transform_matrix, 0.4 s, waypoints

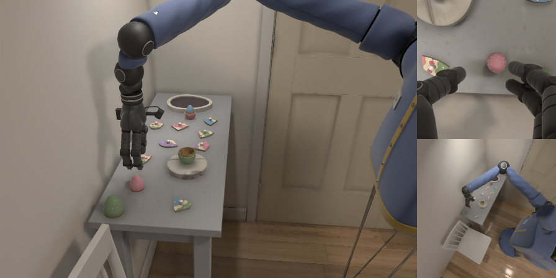R 845 37 102, 0 0 -100, -14 99 0, 62, tips 0 -43 177, 15 41 178, -15 42 178. Base. Camera 422 901 701, 20 -84 -50, -97 -24 1
matrix: -0.990 -0.144 -0.005 0.845 -0.144 0.990 0.001 0.037 0.005 0.002 -1.000 0.102; gripper: 0.062; thumb: 0.000 -0.043 0.177; index: 0.015 0.041 0.178; middle: -0.015 0.042 0.178
base: 0.000 0.000 0.000

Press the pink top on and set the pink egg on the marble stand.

matrix: -0.989 -0.145 0.000 0.847 -0.145 0.989 0.005 0.060 0.000 0.005 -1.000 0.083
